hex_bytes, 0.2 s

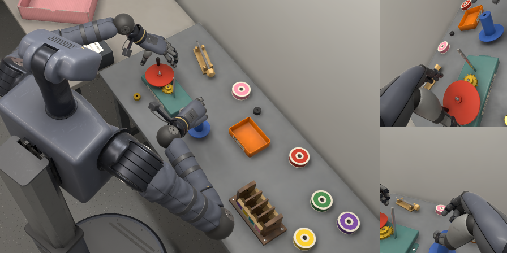R 5 1570 1092, -1 76 65, 80 -38 46, 21, tips 15 21 124, 15 72 125, 6 43 74, -10 40 66, -22 39 59. L -116 1610 1312, 3 100 4, -100 3 6, 96, tips 15 12 123, 21 -106 124, 4 -106 125, -12 -107 122, -28 -105 102. Base. Camera 1732, 0 84 54, 100 0 0

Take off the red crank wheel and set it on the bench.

800800800800800800C668008008008008008008008008008008008008008008007C580477386A79DA14000800800800800800800800800800800800800800800800800800800
